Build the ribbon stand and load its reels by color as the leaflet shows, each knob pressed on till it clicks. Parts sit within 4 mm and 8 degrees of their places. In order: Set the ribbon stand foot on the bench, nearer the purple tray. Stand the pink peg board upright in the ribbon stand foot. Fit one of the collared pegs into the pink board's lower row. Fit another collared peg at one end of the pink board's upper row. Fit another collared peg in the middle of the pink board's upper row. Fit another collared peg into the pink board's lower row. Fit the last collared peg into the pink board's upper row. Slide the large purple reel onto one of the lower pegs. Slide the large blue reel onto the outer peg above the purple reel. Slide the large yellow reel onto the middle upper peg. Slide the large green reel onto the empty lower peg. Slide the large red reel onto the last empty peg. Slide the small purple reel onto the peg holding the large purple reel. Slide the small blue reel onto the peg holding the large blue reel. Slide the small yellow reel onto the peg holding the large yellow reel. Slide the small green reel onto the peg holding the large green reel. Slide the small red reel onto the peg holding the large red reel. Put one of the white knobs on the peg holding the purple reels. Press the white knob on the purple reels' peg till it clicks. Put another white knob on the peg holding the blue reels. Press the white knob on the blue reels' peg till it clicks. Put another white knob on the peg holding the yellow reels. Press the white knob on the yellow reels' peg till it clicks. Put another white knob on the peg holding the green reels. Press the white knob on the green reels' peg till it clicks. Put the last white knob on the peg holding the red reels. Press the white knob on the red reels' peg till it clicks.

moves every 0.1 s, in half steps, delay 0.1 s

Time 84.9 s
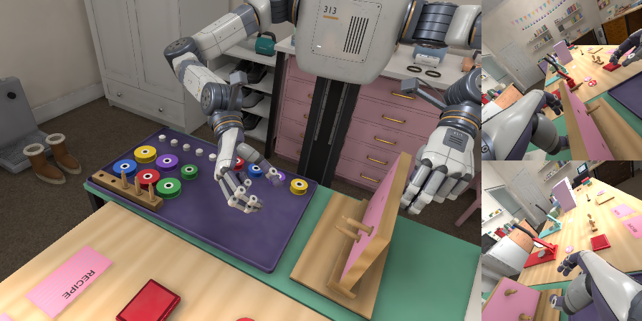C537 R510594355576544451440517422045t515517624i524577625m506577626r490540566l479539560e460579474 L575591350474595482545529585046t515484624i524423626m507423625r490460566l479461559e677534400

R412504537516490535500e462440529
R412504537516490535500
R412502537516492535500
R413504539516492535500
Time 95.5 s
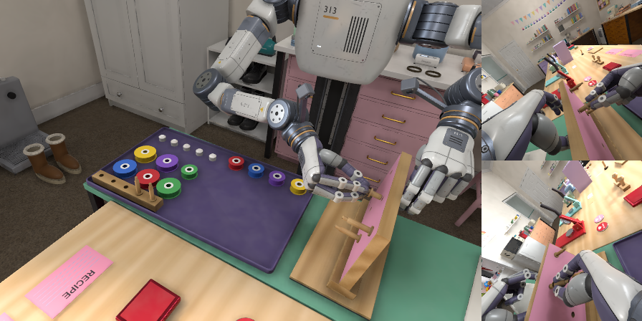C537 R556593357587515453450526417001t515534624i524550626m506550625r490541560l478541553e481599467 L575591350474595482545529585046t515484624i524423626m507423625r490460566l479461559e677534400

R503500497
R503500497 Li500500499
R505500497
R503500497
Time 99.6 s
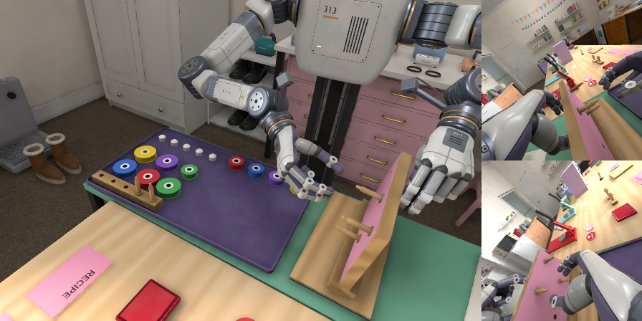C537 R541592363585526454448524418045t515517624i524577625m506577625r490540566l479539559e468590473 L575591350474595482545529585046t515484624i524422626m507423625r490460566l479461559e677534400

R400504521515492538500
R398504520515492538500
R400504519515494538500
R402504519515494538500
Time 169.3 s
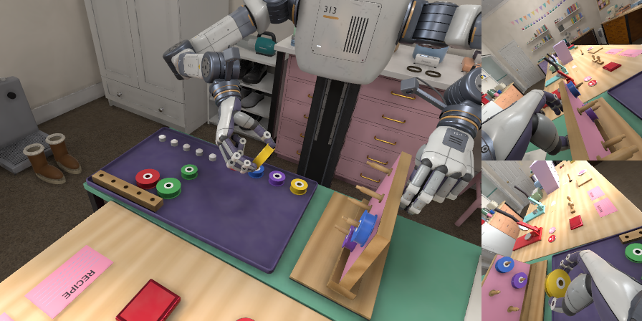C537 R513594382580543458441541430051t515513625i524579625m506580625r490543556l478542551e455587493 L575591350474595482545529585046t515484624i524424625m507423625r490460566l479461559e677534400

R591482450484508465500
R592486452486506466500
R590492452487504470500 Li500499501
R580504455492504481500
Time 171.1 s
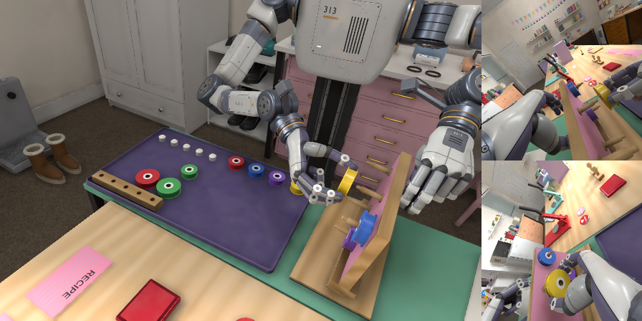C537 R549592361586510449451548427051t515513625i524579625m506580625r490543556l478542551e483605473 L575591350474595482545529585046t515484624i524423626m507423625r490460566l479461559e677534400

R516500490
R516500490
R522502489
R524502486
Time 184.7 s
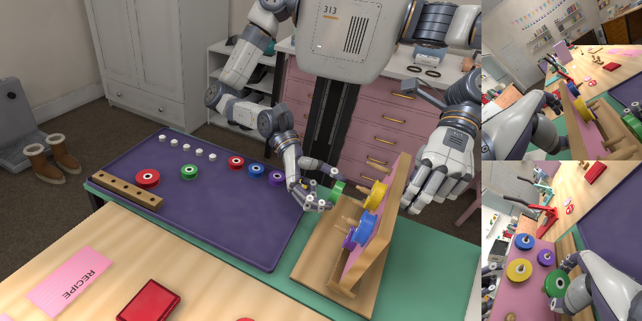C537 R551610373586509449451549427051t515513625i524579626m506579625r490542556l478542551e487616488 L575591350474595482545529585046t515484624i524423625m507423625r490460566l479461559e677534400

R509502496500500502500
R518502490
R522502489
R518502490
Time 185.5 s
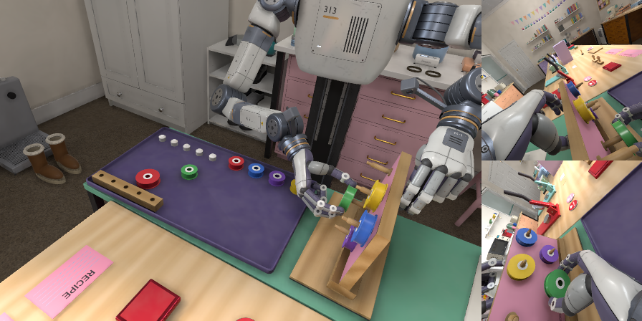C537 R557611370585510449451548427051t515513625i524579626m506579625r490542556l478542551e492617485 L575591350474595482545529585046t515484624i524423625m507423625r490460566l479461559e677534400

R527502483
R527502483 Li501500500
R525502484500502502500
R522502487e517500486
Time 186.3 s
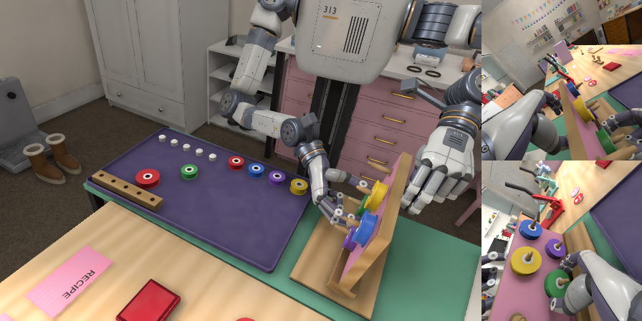C537 R564612365585511448450548428051t515512625i524579625m506578625r490542556l478542551e500618479 L575591350474595482545529585046t515484624i523423625m507423625r490460566l479461559e677534400

hold
hold
hold
Rt501510499i500496500m500495499
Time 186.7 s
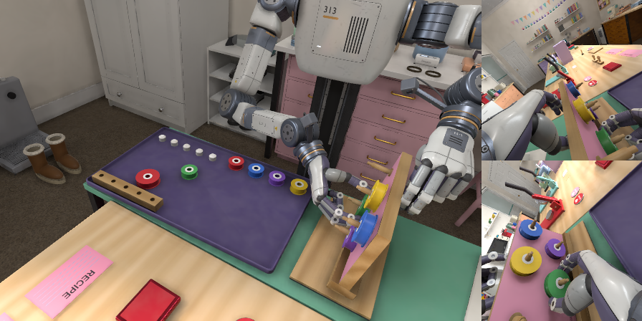C537 R564612365585511448450548428051t515512625i524579625m506578625r490542556l478542551e500618479 L575591350474595482545529585046t515484624i524423625m507423625r490460566l479461559e677534400

Rt500503500i500499500m500498500
Rt500499500i500501500m500501500
Rt500497500i500503500m500503500
R502500500t500495500i500505500m500505500
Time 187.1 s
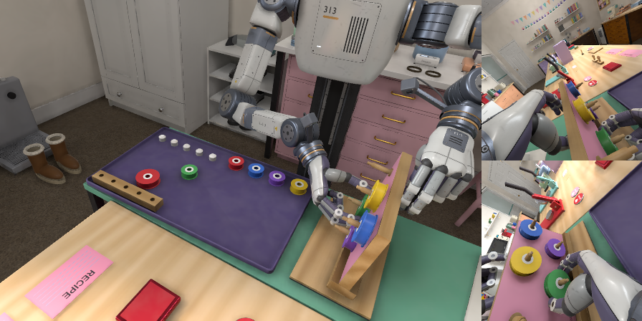C537 R564612365585511448450548428054t515511625i524580626m506579625r490542556l478542551e500618479 L575591350474595482545529585046t515484624i524423625m507423625r490460566l479461559e677534400

Rt500486500i500514500m500516500r500500503l500498504
R498500500t500490500i500512500m500513500r500499504l500499503
Rm500508500r500498507l501498506
R495498503r500500504l500499503
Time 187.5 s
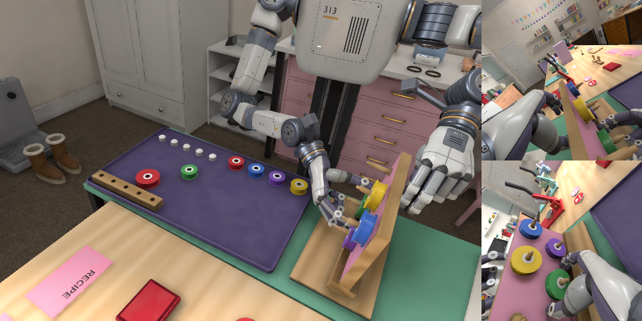C537 R565612365585511448450548428078t515500625i524593626m506593626r490542559l478541554e500618479 L575591350474595482545529585046t515484624i524423625m507423625r490460566l479461559e677534400

R480494513t500501500r500500504l500500503
R462488521r500500502l500500502
R441484530502500501500r500500502
R428482535505500505500r500500502e435482529
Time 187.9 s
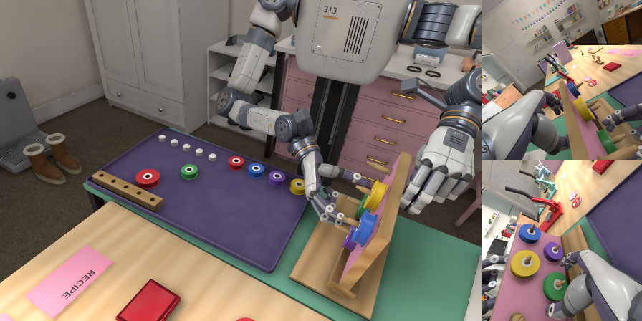C537 R559610368585511448450548428078t515500625i524594626m506593626r490541564l478540558e497618481 L575591350474595482545529585046t515484624i524423625m507423625r490460566l479461559e677534400

R416484536511504512500r500500502l501500501e426472525
R411488531517506519500r500499501
R407492526522506524500r500499501 Li499500500
R407492524525506527500l500499501
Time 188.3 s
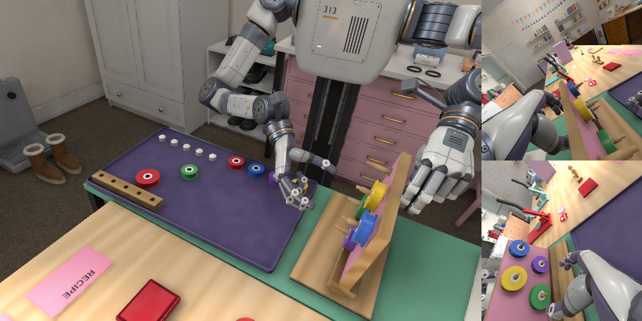C537 R542608375581524447443549434078t515500625i524594626m506593626r490541566l479540559e483613487 L575591350474595482545529585046t515484624i524423625m507423625r490460566l479461559e677534400

R407494524527508529500
R409496523527508529500e446448496
R406496522527508529500e448446496
R406496522525508529500e454448496 Li501500500
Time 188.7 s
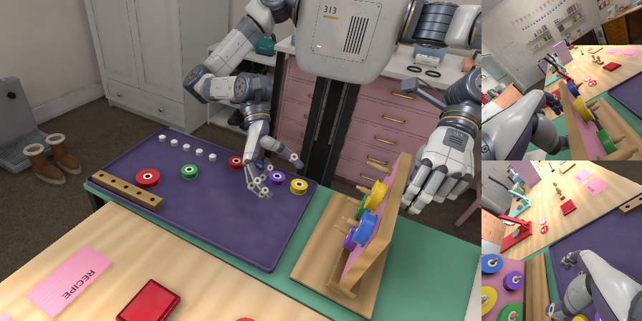C537 R522607380571549450430547447078t515500625i524594626m506593626r490540566l479539560e471603487 L575591350474595482545529585046t515484624i523423625m507423625r490460566l479461559e677534400

R408496521525508527500
R406494522527508527500
R406496520527508529500
R408496521527508529500
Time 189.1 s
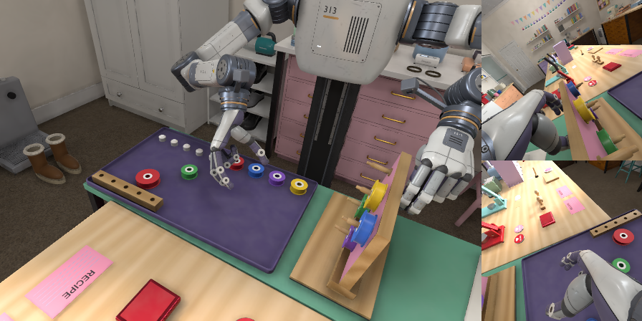C537 R502607385557570457418541460078t515500625i524594626m506593626r490540566l479539560e462593487 L575591350474595482545529585046t515484624i524423625m507423625r490460566l479461559e677534400

R408498521525508529500
R410496521525508527500e476458495
R410498521527508527500e480458492
R408496519527510529500e484460491
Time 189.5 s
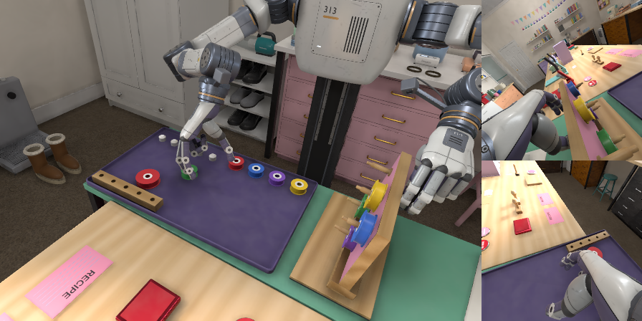C537 R482607390539587469409530471078t515500625i524594626m506593626r490540566l479539560e457585486 L575591350474595482545529585046t515484624i524423625m507423625r490460566l479461559e677534400

R410498519525508529500
R410498519525508527500 Li500499500
R410500521525508527500
R412502520525508529500
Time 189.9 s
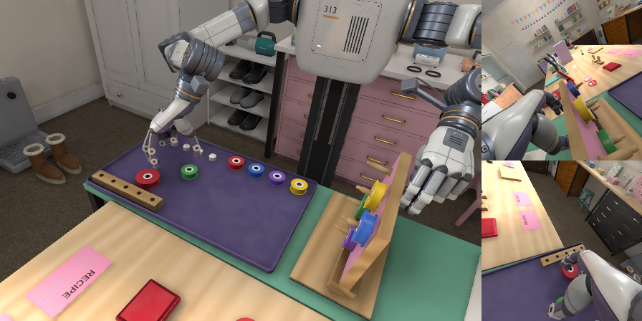C537 R463607394519597484403516481078t515500625i524594626m506593626r490540566l479539560e454578485 L575591350474595482545529585046t515484624i524423625m507423625r490460566l479461559e677534400

R418514517524508525500
R429528514520508522500
R457536510511504514500
R481534505506502507500e500504502
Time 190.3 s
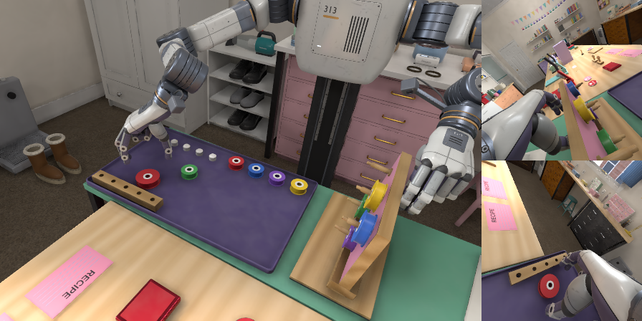C537 R446611398502600499401502488078t515500625i524594626m506593626r490540566l479539560e453575483 L575591350474595482545529585046t515484624i524422625m507423625r490460566l479461559e677534400

R494522501
Li501500500
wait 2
Li500501500
hold
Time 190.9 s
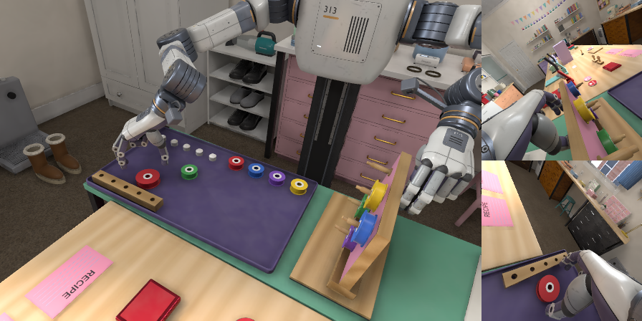C537 R445615399500600500401500489078t515500625i524594626m506593626r490540566l479539560e454575483 L575591350474595482545529585046t515484624i524423625m507423625r490460566l479461559e677534400

hold
R500514500t500504500i500496500m500495500
R502528500
R502536500i500496500
R500534500t500504500i500496500m500497500
R500530500t500501500i499500500m500499500
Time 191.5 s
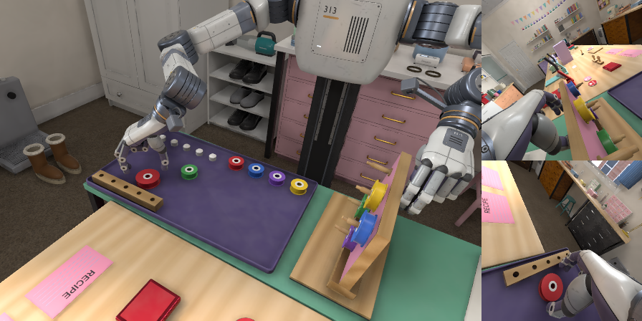C537 R445619399500600500401500489070t515504625i524590626m506589626r490540566l479539560e454577484 L575591350474595482545529585046t515484624i524423625m507423625r490460566l479461559e677534400

R500526500499500502500t500506500i500498500m500497499r500500498l500501499
R500524500t500501500i500500499m500499500r500500499l500501500 Li499500500
R500520500t500505500i500497500m500497500l500500499
R500512500t500501500i500499500m500499500r500500501l500500501
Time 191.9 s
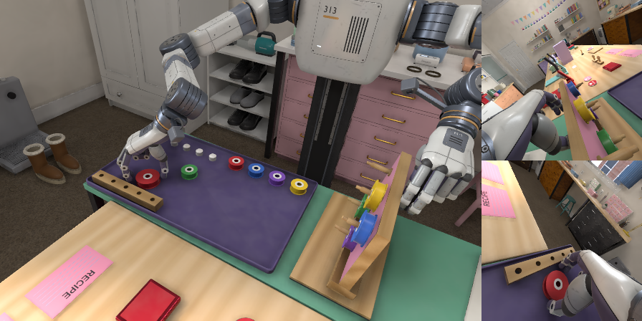C537 R445625399499600500401499489064t515508625i524588625m506586625r490540565l478539559e455580484 L575591350474595482545529585046t515484624i524423625m507423625r490460566l479461559e677534400

Rt500499500m500501500
Rm500501500
Li501499500
Rt500504500i500495500m500495500
Rt500504500
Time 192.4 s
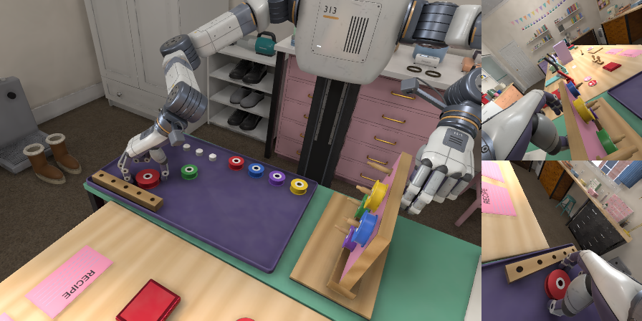C537 R445627399499600500401499489064t515507625i524587625m506586625r490540566l478539560e455580484 L575591350474595482545529585046t515484624i523423625m507423625r490460566l479461559e677534400

Ri500495500m500495500
Rt500504500i500495500m500495500
Ri500495500m500495500
Rt500499500i500495500m500495500
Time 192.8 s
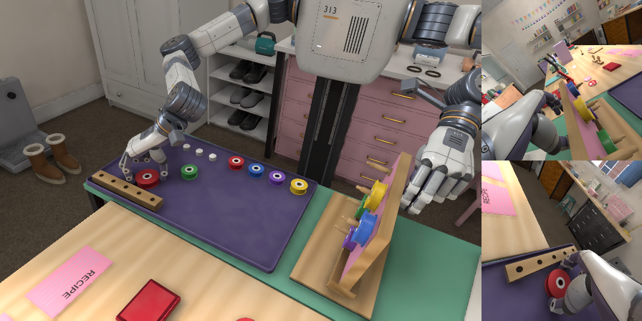C537 R445627399499600500401499489054t515511625i524580625m506580625r490540566l478539560e455580484 L575591350474595482545529585046t515484624i524423625m507423625r490460566l479461559e677534400

Rt500502500i500499500m500499500
Rt500508499i500499499m500498499r500500498l501500498 Li501500500
Rt500514499i500497500m500497499r500500497
Rm500496499l501500497
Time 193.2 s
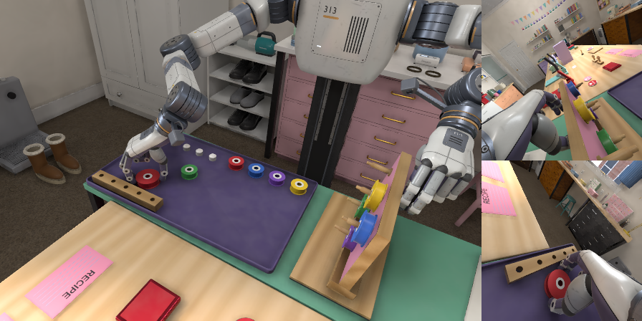C537 R445627399499600500401499489052t515512624i524579625m506579625r490540565l479539559e455580484 L575591350474595482545529585046t515484624i524423625m507423625r490460566l479461559e677534400

Rt500512499i499493500m500493499r500500497l501500497
Ri499492499r500500497
Rr500500497l500500498
Rt501512499r500500497l500500498 Li499500500
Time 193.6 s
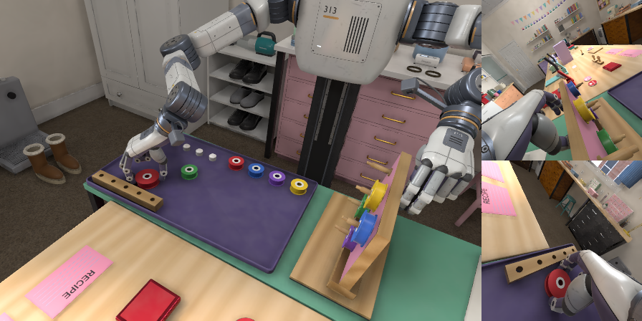C537 R445627399499600500401499489051t515513625i524579626m506579625r490540561l479539556e455580484 L575591350474595482545529585046t515484624i524423625m507423625r490460566l479461559e677534400

R500496500
R500476500i499494499r500501497l500501498
R504454499500500498500e491478498
R518438498494498493500
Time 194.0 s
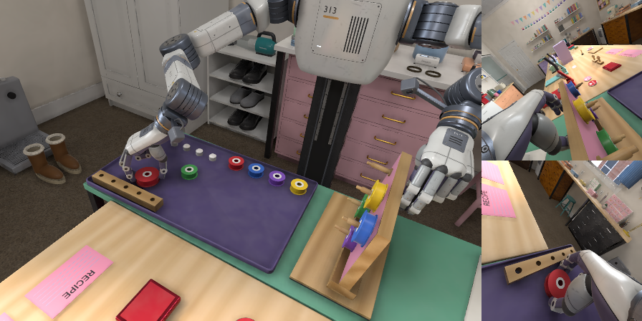C537 R445624399499600500401499489051t515512625i524578625m506578625r491540558l479540553e455580484 L575591350474595482545529585046t515484624i523423625m507423625r490460566l479461559e677534400

R536434498489496488500r499501499l500501498
R561446496483494481500 Li501500500
R579462496478492474500
R587476494475490471500r500501499l500501499
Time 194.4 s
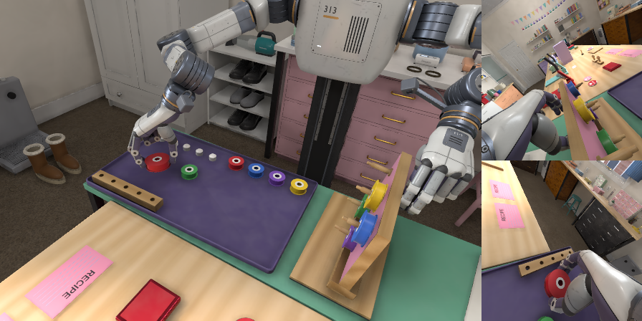C537 R455612398509599491401508485051t515512625i523578625m506578625r490541557l478541551e453576485 L575591350474595482545529585046t515484624i524423625m507423625r490460566l479461559e677534400

R591478493472490469500e499516521
R591478493474492469500
R589478494475492471500
R591478493475490471500
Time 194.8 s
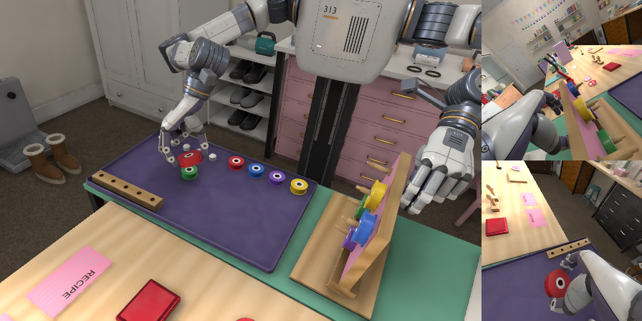C537 R474607396531591474406525476051t515512625i523578625m506578625r490542556l478542551e453580489 L575591350474595482545529585046t515484624i524423625m507423625r490460566l479461559e677534400

R590478491473490471500
R590478491472492469500
R591480493472492469500e512528509
R591480493475490471500
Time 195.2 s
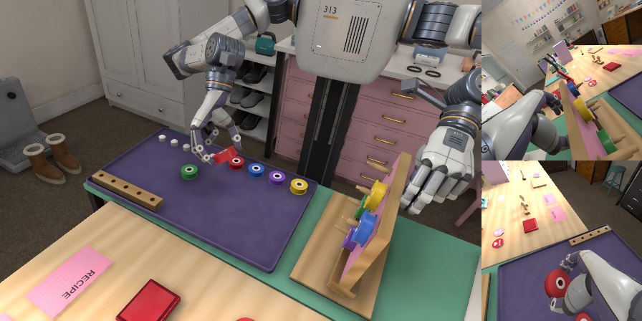C537 R494602394551576460415538464051t515512625i523578625m506578625r490542556l478542551e456586491 L575591350474595482545529585046t515484624i524423625m507423625r490460566l479461559e677534400

R588480492475490471500
R590480491472490469500
R590482491473492471500
R592480491473492471500
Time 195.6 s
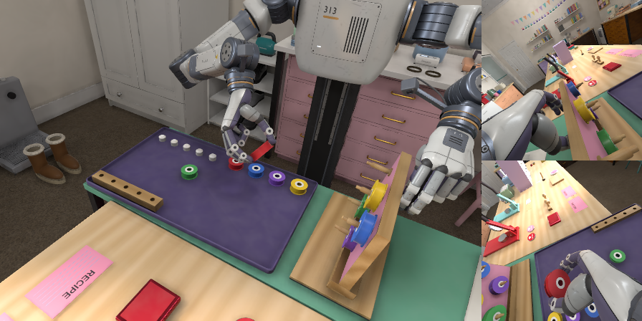C537 R513597392567556452426546451051t515512625i523578625m506578625r490542556l478542551e460593492 L575591350474595482545529585046t515484624i524423625m507423625r490460566l479461559e677534400

R592480491473490471500
R592482491472490469500e541544501
R590482491475492471500
R591486487475492473500 Li499500500
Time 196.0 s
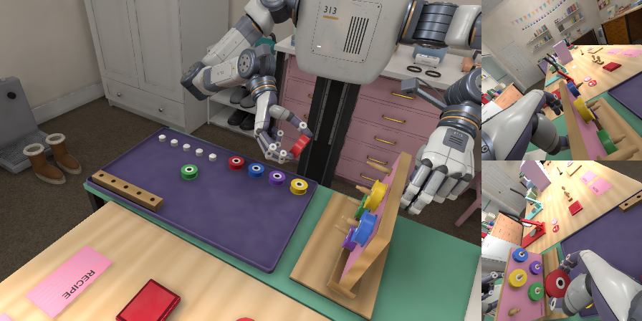C537 R533592390580530448440549437051t515512625i523578625m506578625r490542556l478542551e468603492 L575591350474595482545529585046t515484624i524423625m507423625r490460566l479461559e677534400

R592492483478492476500
R587504476484494483500
R573512471491498490500
R555516473e548518477 Li501500500
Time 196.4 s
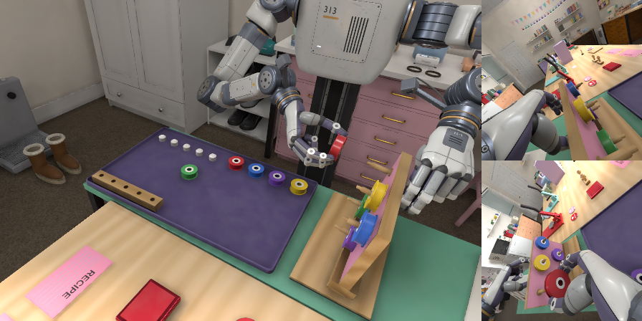C537 R552590386585512449450548428051t515512625i523578625m506578625r490542556l478542551e481613489 L575591350474595482545529585046t515484624i523423625m507423625r490460566l479461559e677534400

R538516479500500498500e532508480
R518508490e516504490
R507504496e505502497
hold
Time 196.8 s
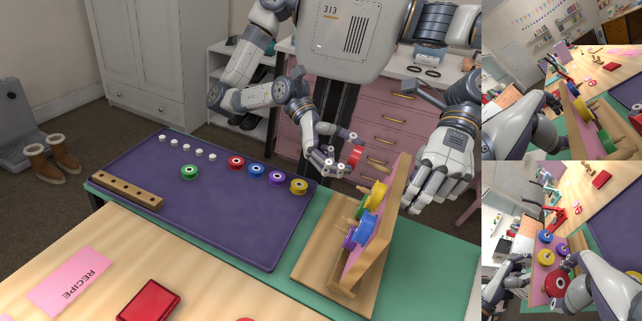C537 R559592382586510449451548427051t515512625i523578625m506578625r490542556l478542551e489615485 L575591350474595482545529585046t515484624i524423625m507423625r490460566l479461559e677534400

hold
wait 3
R507500494500500502500
R516498488
R520498487500498502500
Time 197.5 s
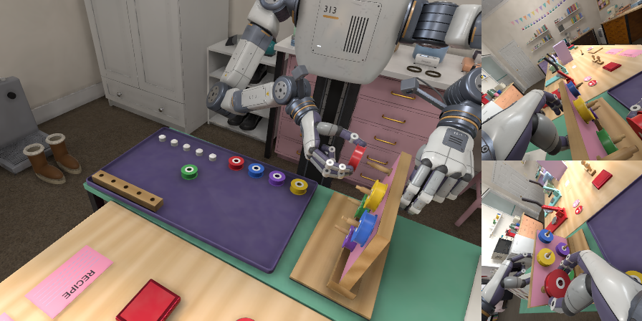C537 R560592381585511449451548427051t515512625i523578625m506578625r490542556l478542551e489615484 L575591350474595482545529585046t515484624i524423625m507423625r490460566l479461559e677534400

R518500488
R516502490
R516502490
R520502489
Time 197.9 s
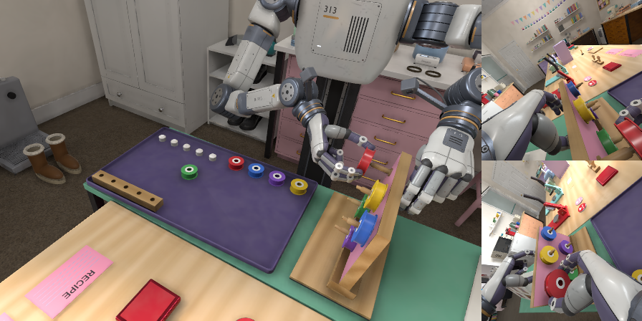C537 R563593379586511450451548427051t515512625i523578625m506578625r490542556l478542551e492615481 L575591350474595482545529585046t515484624i524423625m507423625r490460566l479461559e677534400

R525502486
R527504483
R527502483
R525502486
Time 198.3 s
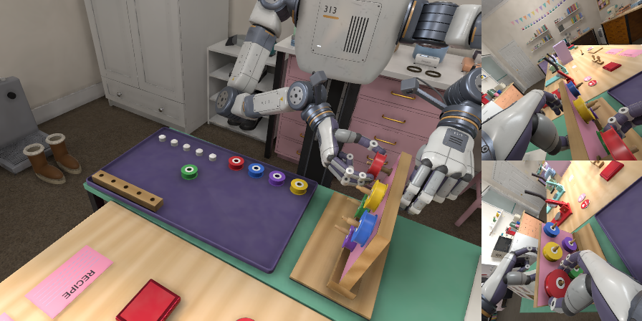C537 R569593376586511450451548427051t515512625i523578625m506578625r490542556l478542551e497616478 L575591350474595482545529585046t515484624i524423625m507423625r490460566l479461559e677534400

R522502489e515498484
R513502493
hold
hold
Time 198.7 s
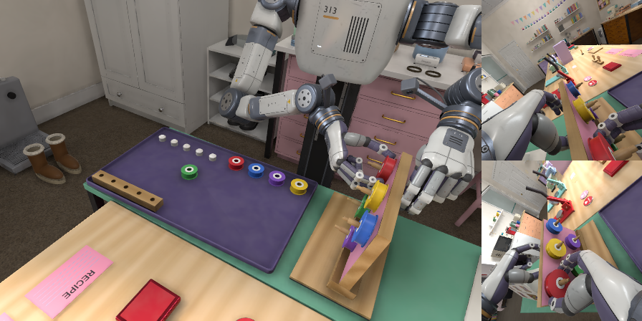C537 R572593374586511450451548427051t515512625i523578625m506578625r490542556l478542551e500615475 L575591350474595482545529585046t515484624i523423625m507423625r490460566l479461559e677534400

hold
Rt501506500i500497500m500497500
Rt500499500i500499500m500499500
Rt500498500i500502500m500502500
Rt500496500i500504500m500504500
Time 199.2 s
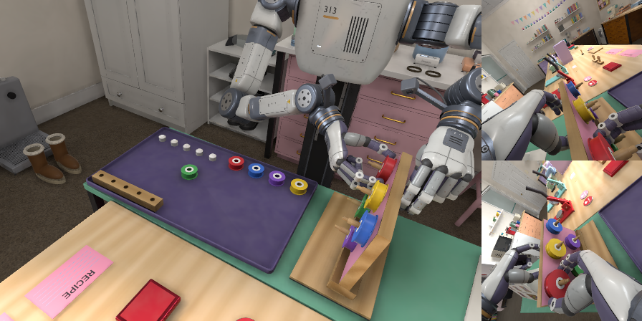C537 R572593374586511450451548427053t515511625i524579625m506578626r490542556l478542551e500615475 L575591350474595482545529585046t515484624i523423625m507423625r490460566l479461559e677534400

Rt500491500i500512500m500513500r500499502l500499501
Rt500490500i500512500m500513500r500497503l501497503
Rt500494500m500509500r500499506l500499504
Ri500503500l500499503
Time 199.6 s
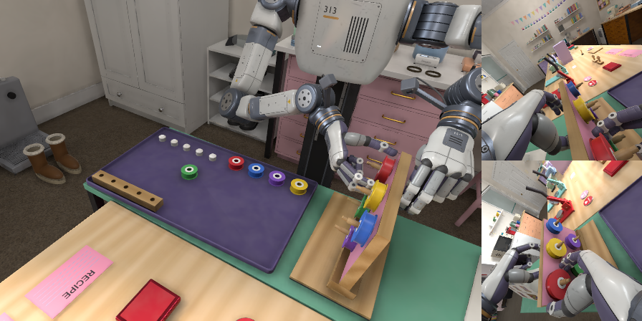C537 R572593374586511450451548427074t515502625i524591625m506591626r490540558l478540553e500615475 L575591350474595482545529585046t515484624i524423625m507423625r490460566l479461559e677534400

R489496507r500500504l501499506
R469490517r500500502 Li501500500
R450488530503500503500r500500502
R437486539506502509500r500500502
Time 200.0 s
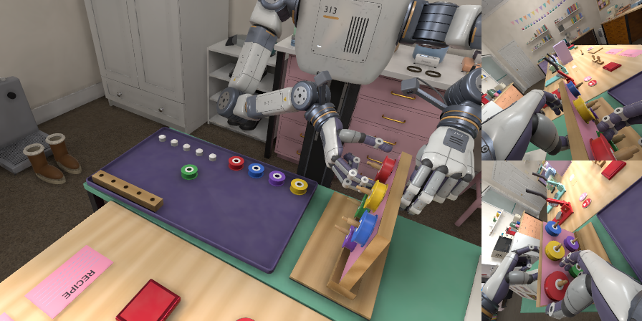C537 R568592376586511450451548427076t515501625i524592626m506592626r490540563l479539559e498615476 L575591350474595482545529585046t515484624i524423625m507423625r490460566l479461559e677534400

R439490539512502518500r500500502e441476512
R448498533518502525500r500500502e445466494
R457504526521502530500
R464510523522502532500
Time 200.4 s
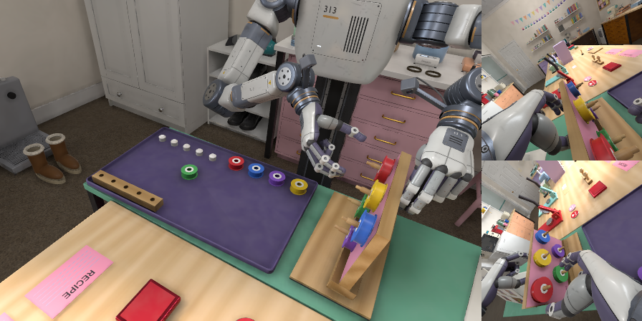C537 R556592383582528450443548433076t515501625i524592626m506592626r490540566l479539559e487611479 L575591350474595482545529585046t515484624i524423625m507423625r490460566l479461559e677534400

R470510521522502532500
R472512519522504532500
R472512519522504534500 Li499499500
R472512521524504533500
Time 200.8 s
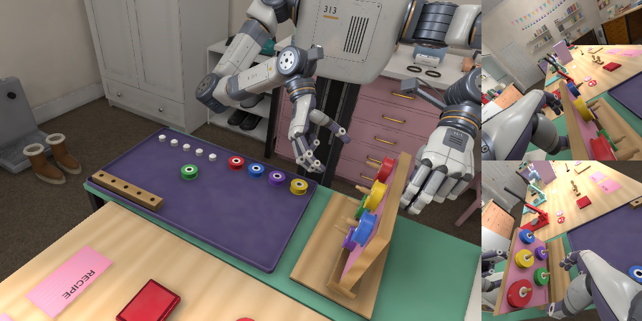C537 R549595388572553454431543442076t515501625i524592626m506592626r490540566l479539559e482605474 L575591350474595482545529585046t515484624i524423625m507423625r490460566l479461559e677534400

R472512521524502533500e488460466
R470512519524502531500e488460468
R470512519522504532500
R472512519522504534500e495464468
